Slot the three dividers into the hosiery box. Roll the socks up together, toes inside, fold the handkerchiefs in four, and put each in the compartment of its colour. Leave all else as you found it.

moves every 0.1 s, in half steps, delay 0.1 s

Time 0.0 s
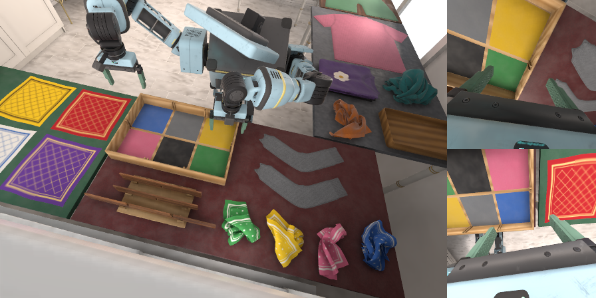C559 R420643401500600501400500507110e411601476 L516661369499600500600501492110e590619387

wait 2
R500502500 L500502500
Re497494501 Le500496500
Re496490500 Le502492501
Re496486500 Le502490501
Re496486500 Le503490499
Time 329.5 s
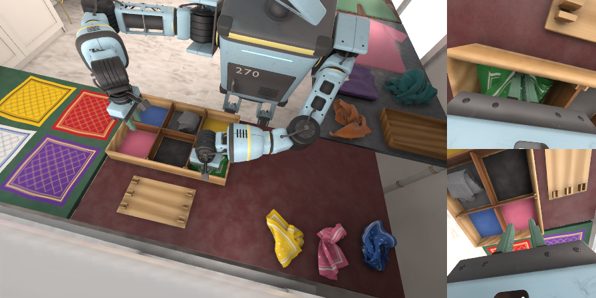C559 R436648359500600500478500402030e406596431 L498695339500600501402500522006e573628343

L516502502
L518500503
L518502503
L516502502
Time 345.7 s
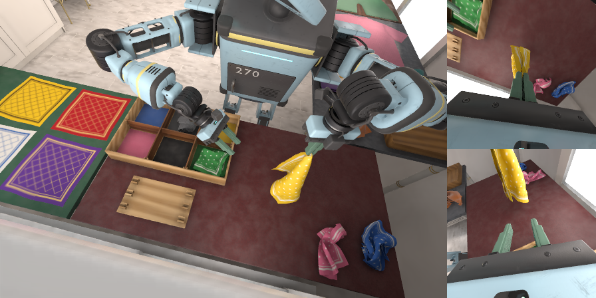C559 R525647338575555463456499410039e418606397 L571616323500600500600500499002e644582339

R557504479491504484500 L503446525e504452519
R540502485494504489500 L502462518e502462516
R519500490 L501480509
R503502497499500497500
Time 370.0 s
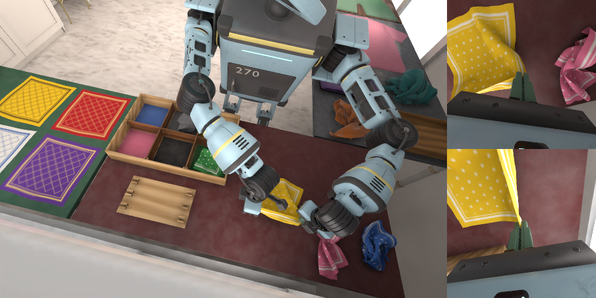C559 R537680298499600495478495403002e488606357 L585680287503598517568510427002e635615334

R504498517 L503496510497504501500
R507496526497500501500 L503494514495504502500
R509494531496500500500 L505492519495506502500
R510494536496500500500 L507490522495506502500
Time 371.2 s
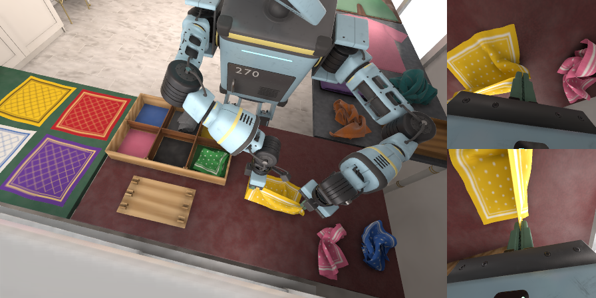C559 R542680318496599485478485404002e479598358 L589679300502600505558503418002e652614340

R509514533492500503500 L507516531493508502500
R509518531493500502500e511490500 L506518530495506502500
R508522529491500501500e511496500 L506522528499506502500
R506524528490500503500 L507524526
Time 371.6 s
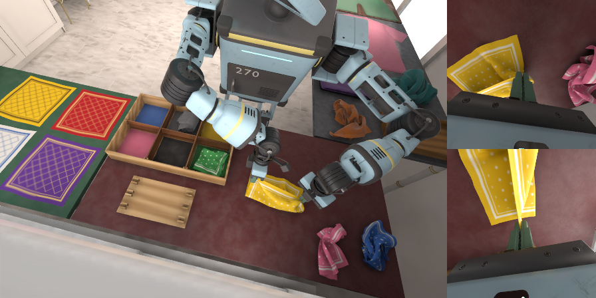C559 R544683325495598479478478405002e480596358 L591682307500600500553500415002e657614344

R506526528492500503500 L506526524500504500500
R507526526493498502500 L505526526500506500500
R509526527491500501500 L506526524500506500500
R507528526489500502500 L505526526500506500500
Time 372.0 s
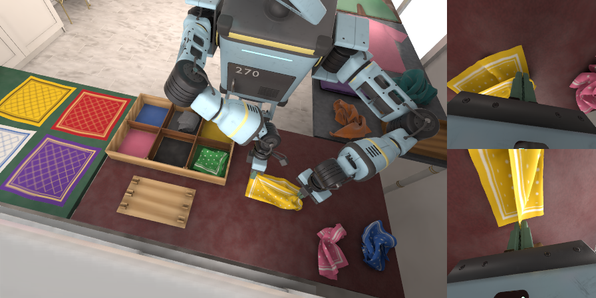C559 R545690332494596472479471407002e483598358 L592688314500600500550500413002e660617346

R506526524488500504500 L506526524500506500500
R505520519490500503500 L505522519
R505514515493500502500 L503516514500504500500
R502508507 L501508509
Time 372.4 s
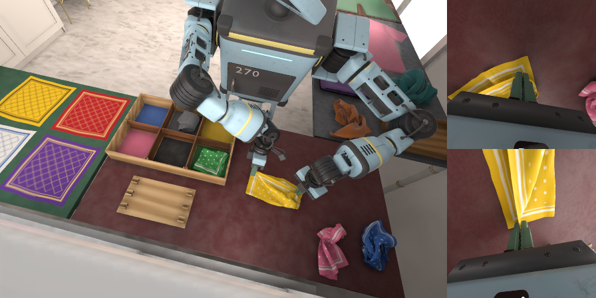C559 R546694336492593465480464409002e486601357 L593693318500600500547500412002e661618348

hold
hold
R500500500
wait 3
R501502503 L504502501
R505502504 L507502505
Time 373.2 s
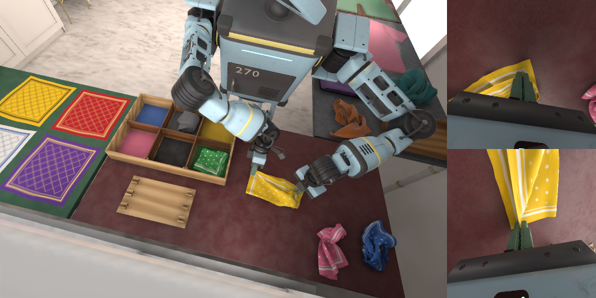C559 R547695337492593464480463409002e487601357 L593694319500600500546500411002e662619348

R505504504 L508504507
R505502504497500501500 L509504505499500497500
hold
hold
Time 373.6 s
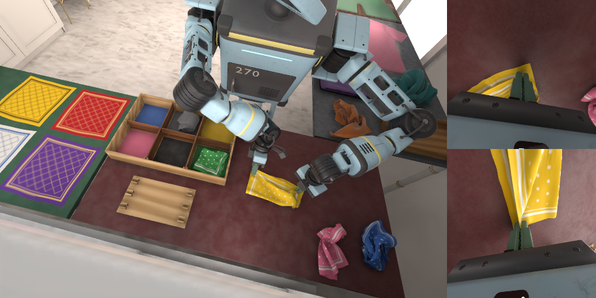C559 R548696338492592463480462410002e488602357 L595695320501600500546499411002e663619349

hold
hold
R502494505500500500522 L500490500500500500530
R504484512500500500527e503484499 L500478500
R504474519e500476500 L500462500
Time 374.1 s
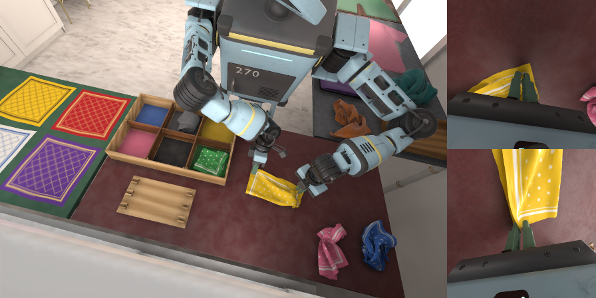C559 R548695339491592463480462410015e488602357 L595694320501600500546499411013e663618349

R502470522500500500508e497476501 L500452500500498500513
R491464518505500498500 L498456495499490502500
R478466513510500497500 L495472492502482501500
R467462507510500497500 L494480489502478501500
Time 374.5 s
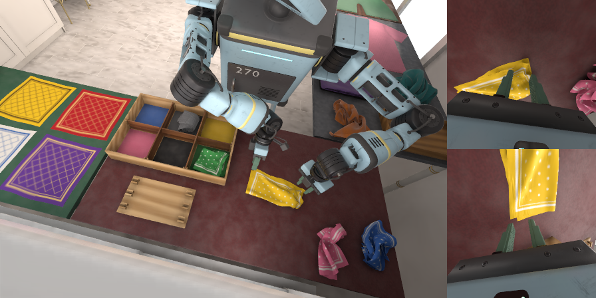C559 R547688343492593465480464409030e487596357 L595685320500600500550500414034e664615349

R464462505511498498500 L492484488500476500503
R462462505511500498500 L494484489500474500500
R464462505512500496500 L492484488500474500500
R462464505514500497500e449470515 L492486488500476500500e492490493
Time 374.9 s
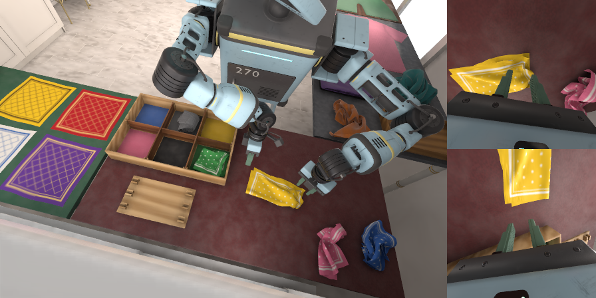C559 R539679345494596473479472406030e476590359 L593681317500600500566500425037e663614348

R462464505514500497500 L494486487500476500503e494490493
R462462505511500498500 L494484487500474500500e494492493
R462462505511500498500 L494484489500474500500
R462460505511500498500 L492484488500476500500
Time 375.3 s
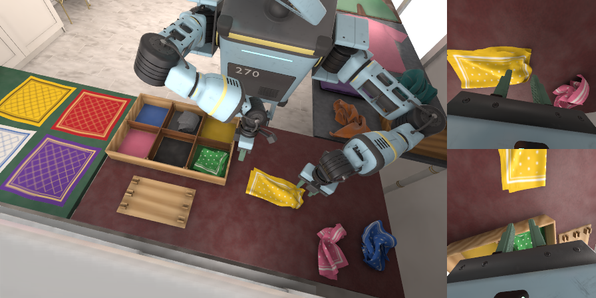C559 R530671346496598482478482404030e464584363 L592677314500600500579500439040e661613347

R462464505511500498500 L494486489500476500500
R469470503511500498500 L495488492499480502500
R480478503 L497492492499486502503
R489490502504500500500 L500496496500492500500
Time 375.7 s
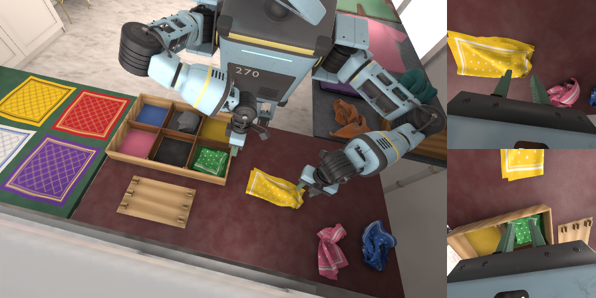C559 R523664347498600491478490403030e455581367 L590675312499600500588500452040e660612345

hold
R500500500
hold
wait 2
L500508500
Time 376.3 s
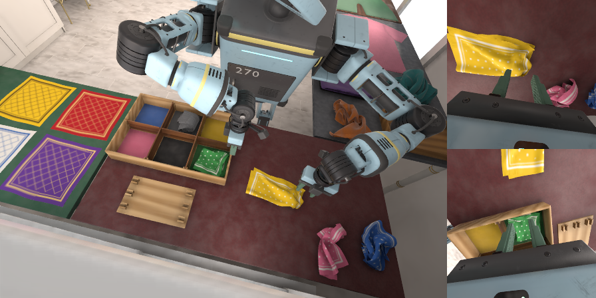C559 R522663347498600492478492403030e453581368 L590674312500600500589500454043e660612345

L503516499500498500503
L504526500
L504534500500498500503
L505536498500498500500
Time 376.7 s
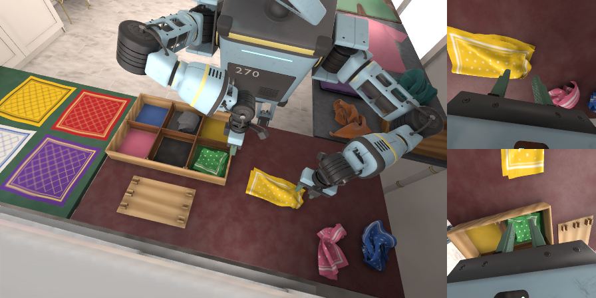C559 R522663347498600492478492403030e453581368 L591680312500600500590500455049e660614346

L505536498500496500500
L505536498
L504534500500498500503
L504528500500498500500
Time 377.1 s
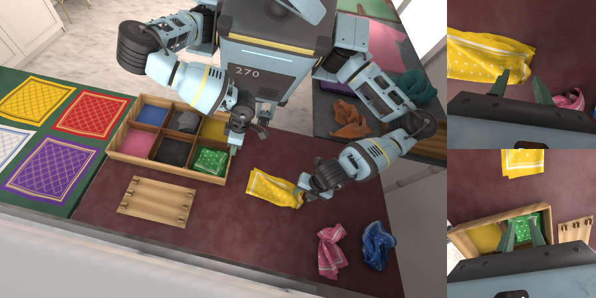C559 R522663347498600492478492403030e453581368 L592686311500600500590500457052e659617346

L503520499500498500500
L501512498
L500504500
hold
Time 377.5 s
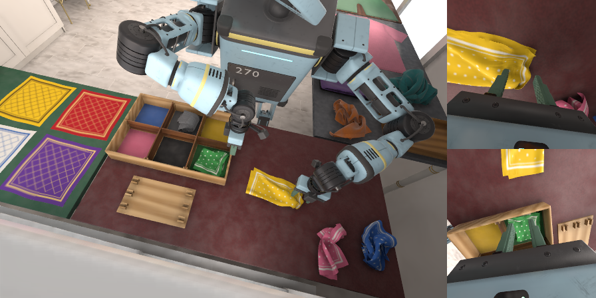C559 R522663347498600492478492403030e453581368 L592690311500600500591500458052e659619346

hold
L501508503500502500500e499496497
L500518506500506500500
L497522507499506502500
L500522506501506503500
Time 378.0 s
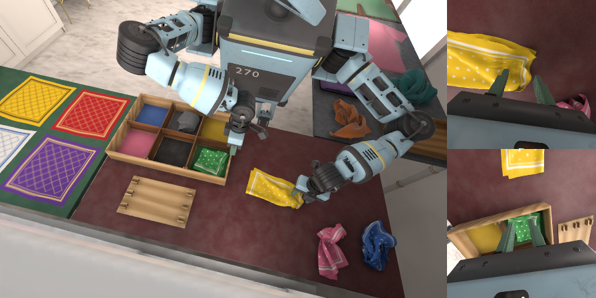C559 R522663347498600492478492403030e453581368 L593692312500600500590500456052e659619346

L500514504
hold
L500500500
hold
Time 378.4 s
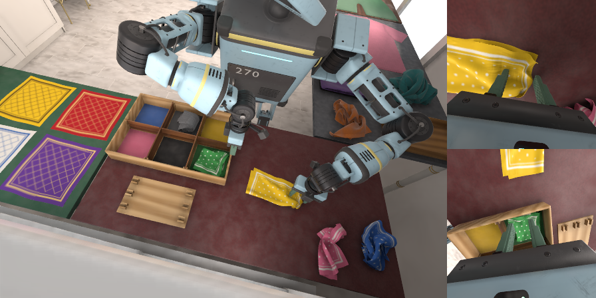C559 R522663347498600492478492403030e453581368 L592695313499600501589502454052e659620346

hold
L500504500
L500508500
L500508500
L500508500
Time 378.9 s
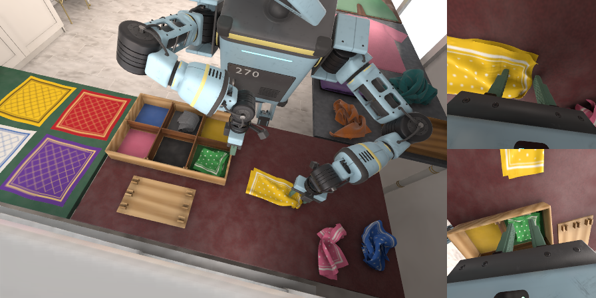C559 R522663347498600492478492403030e453581368 L592696313499600501589502454052e659620346

L500508500
L500510500
L500510500
hold
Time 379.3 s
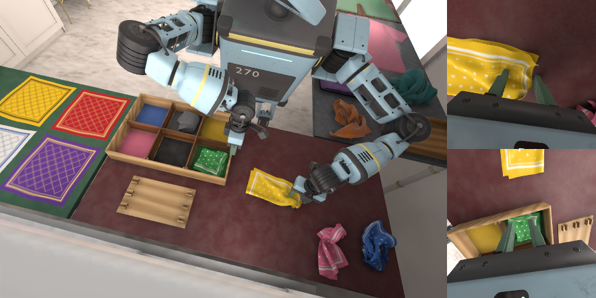C559 R522663347498600492478492403030e453581368 L592697313498600501589502454051e659621346

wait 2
L502508501499500497500
hold
L500508500
hold
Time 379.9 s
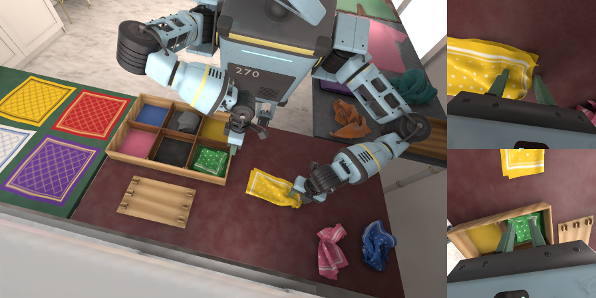C559 R522663347498600492478492403030e453581368 L592697312498600501589502454051e659621346

hold
L500508500500500500500
L500508500501500503500
hold
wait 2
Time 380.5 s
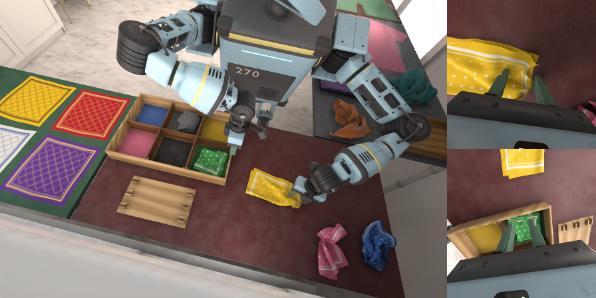C559 R522663347498600492478492403030e453581368 L592697312497600501589503454051e659621347

hold
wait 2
L500508500500500500495
L499508502
L497508503500500500495
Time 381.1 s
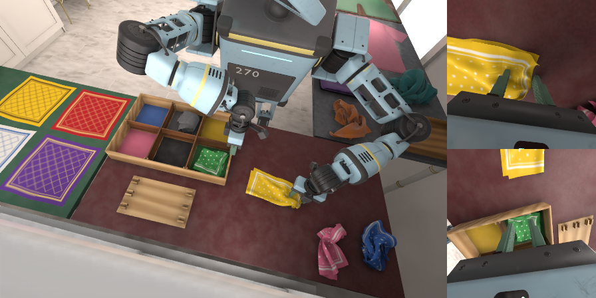C559 R522663347498600492478492403030e453581368 L592697313498600501589503454047e659621347

L497508503
L497508503500500500496
L494508504
L497508503502500501495
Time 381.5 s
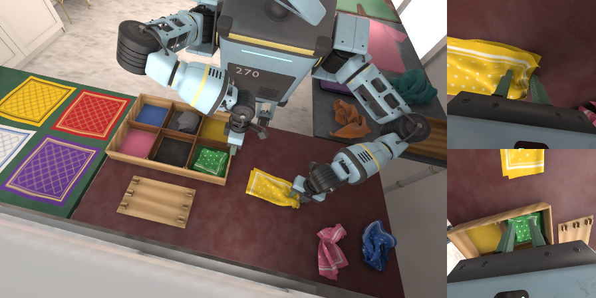C559 R522663347498600492478492403030e453581368 L591697313497600501589503454038e659621346

L494508504
L497508503500500500496
L494508504
L497508503500500500496
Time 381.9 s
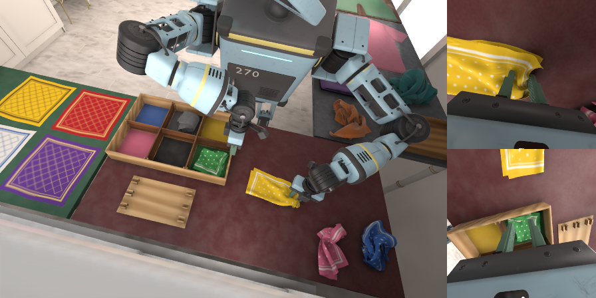C559 R522663347498600492478492403030e453581368 L590697313497600502589504454029e658621346

L494508504502500501500
L497508503502500501496
L494508504
L496508505499500502495
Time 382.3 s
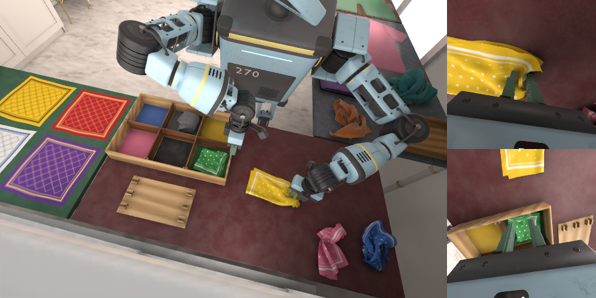C559 R522663347498600492478492403030e453581368 L589697314496600502589504454021e658622346

L494508504501500503500
L497508503502500501496
L494508504502500501500
L493508506502500501496
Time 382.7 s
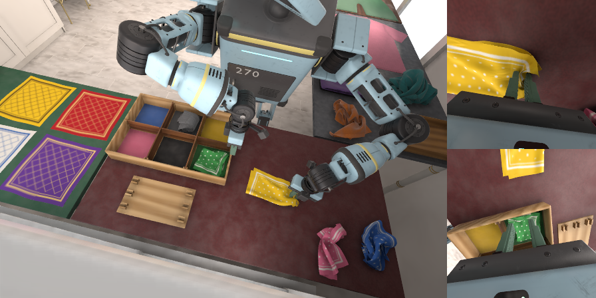C559 R522663347498600492478492403030e453581368 L589697314495600502588505454013e658622346

L493508506501500503500
L493510506501500503497
L493508506
L493508506502500501497
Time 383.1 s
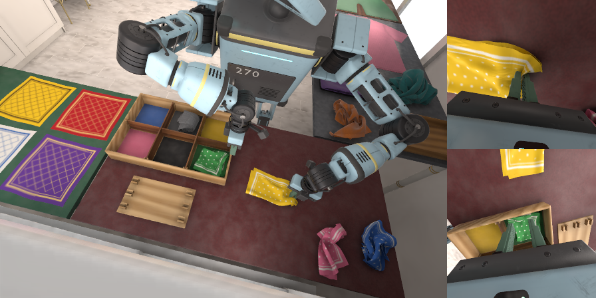C559 R522663347498600492478492403030e453581368 L588697315494600503589507454005e658622346

hold
hold
hold
hold
L499508504502500501504
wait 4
L497498501499500497500
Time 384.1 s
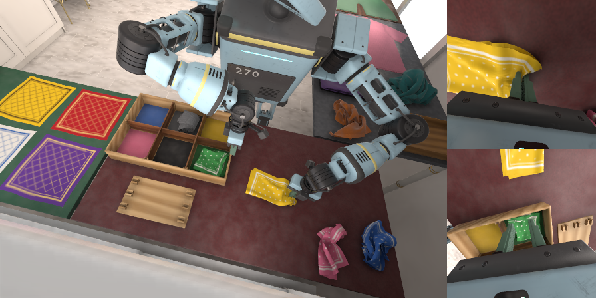C559 R522663347498600492478492403030e453581368 L587697315494600503589507454003e658622346

L496494505500498496500
L492486505497498492500
L492478505495498492500
L492472505
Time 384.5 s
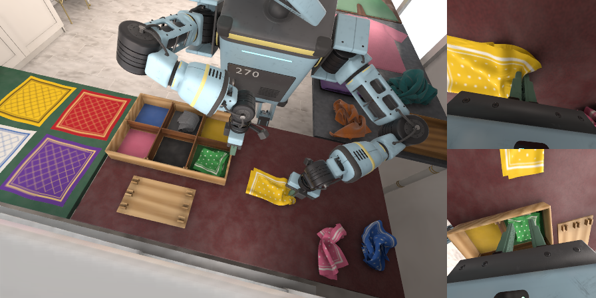C559 R522663347498600492478492403030e453581368 L586695316498600501589502455003e656622345

L490474505501500498500
L488474504
L487474506
L489480506
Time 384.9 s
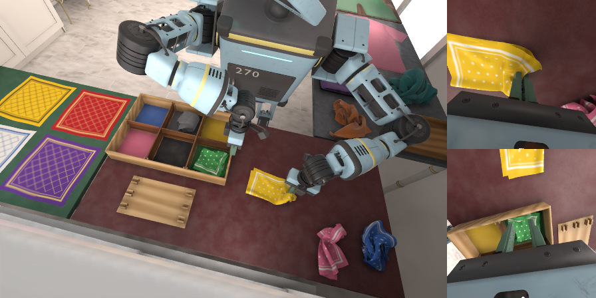C559 R522663347498600492478492403030e453581368 L584689317499600501589501455003e655620344

L494486504
L497492501
hold
hold
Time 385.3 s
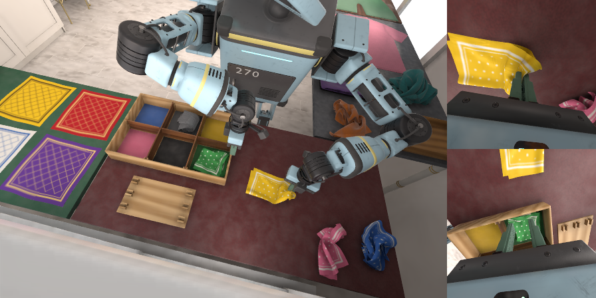C559 R522663347498600492478492403030e453581368 L583686318499600501589501455003e655619343

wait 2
R487498501 L495494502500498500500
R469496503 L492484503
R450492507 L487472506500498500500
R439490509 L482464508500496500500
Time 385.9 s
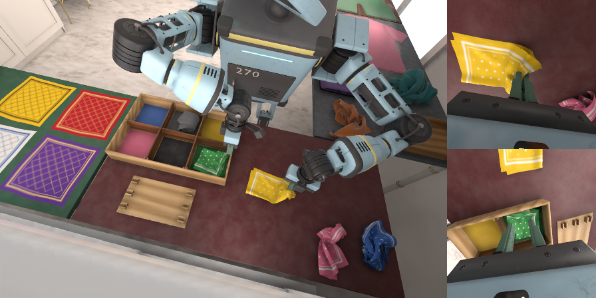C559 R518662347498600492478492403030e450581370 L582684318499600501590501456003e654618343

R434490509503500499500 L481462510
R433490508e445494543 L481462510501496498500e487480489
R433490508e445492548 L482462508
R434488509502500501500e450496547 L483464511500496500500
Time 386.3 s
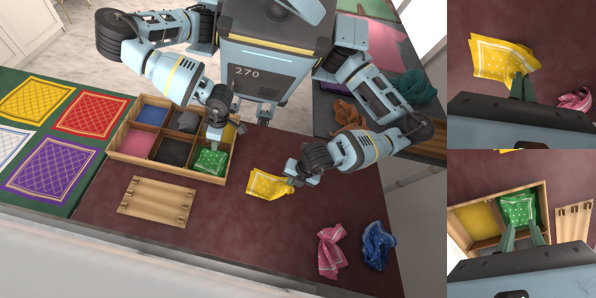C559 R502660349499600493478493403030e435580381 L577674320500600501591500458003e651614340

R434490511e452500548 L483464511500496500500
R432490510502500501500e453504550 L485462511500496500500
R432490510e454506553 L487462512500496500500
R433488508502500501500e458504553 L486460514500494500500
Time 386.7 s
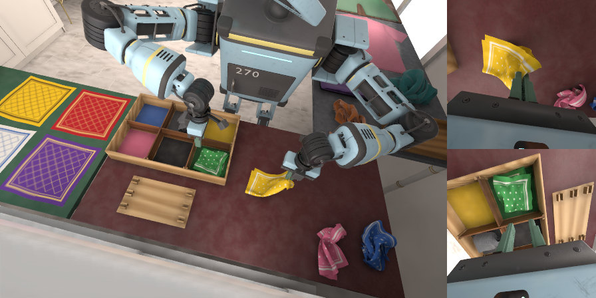C559 R489658351499600494478494403030e427580390 L574667323500600500592500461003e650611339

R433490508e463506552 L488462515500494500500
R433490508502500501500e464508555 L488462515500494500500e497490497
R434488509e468508556 L490462515500494500500e492488493
R434488511503500499500e470510555 L491462518501494498500e492482493
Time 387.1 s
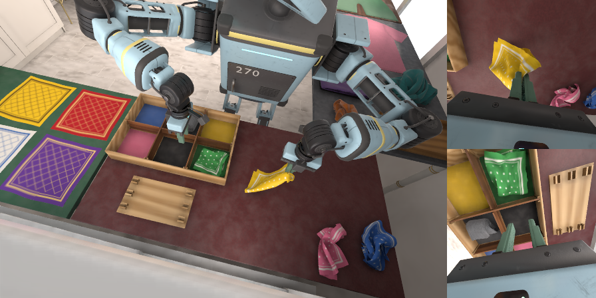C559 R473655354499600496478496402030e416582405 L572657326500600500594500466003e648607338

R434488511 L493462519501494498500
R433488508502500501500 L495460519500494500500
R434492511 L501466520502494501500
R434488509502500501500 L505462519502492501500
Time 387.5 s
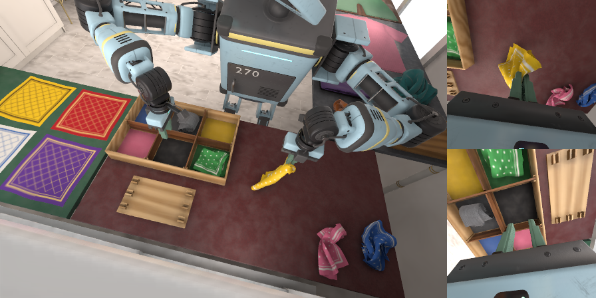C559 R460653355500600497479497402030e412584414 L571650330500600500595500469003e647604337

R432488510502500501500 L507464522500492500500
R434490511502500501500 L508466523500492500500
R434490511502500501500e491508539 L510466523500492500500
R436490510502500501500 L510466523500494500500
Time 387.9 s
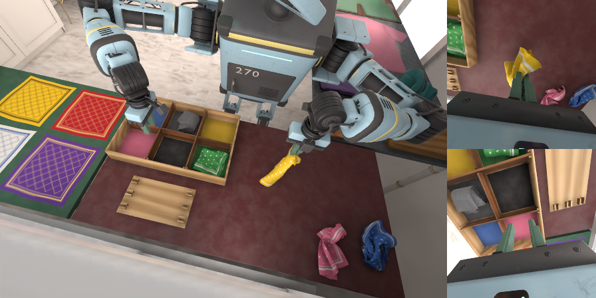C559 R446650358500600499479499402030e408588424 L572642335500600500597500475003e648600338

R448490506 L509472516500494500500
R464496505502500501500 L508484514
R480496501 L504490506
hold
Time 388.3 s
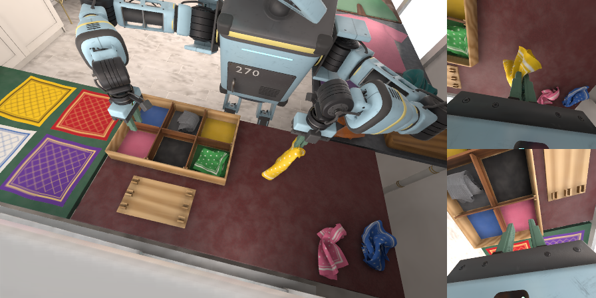C559 R435648359500600500479500402030e407590431 L574637338500600500598500478003e650597339

R500500500
hold
hold
hold
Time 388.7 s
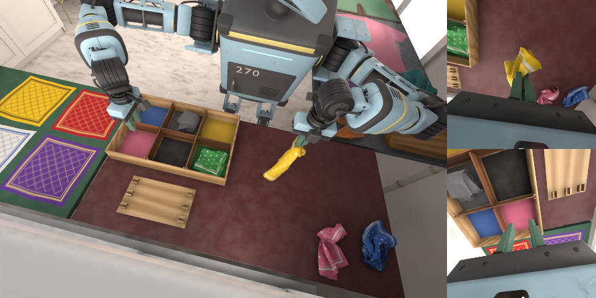C559 R435648359500600500479500402030e407590431 L574637338500600500598500478003e650597339

R500500500
hold
hold
hold
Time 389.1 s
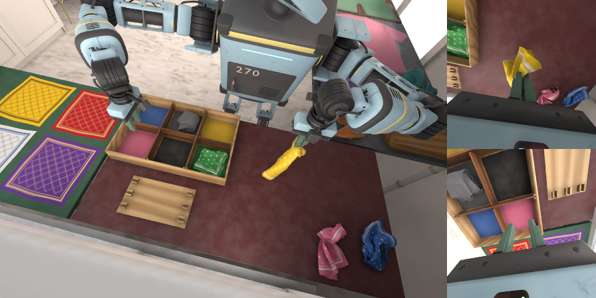C559 R435648359500600500479500402030e407590431 L574637338500600500598500478003e650597339

L500500500500498500500
hold
hold
hold
Re498514499 L514496497500494500500e512508502
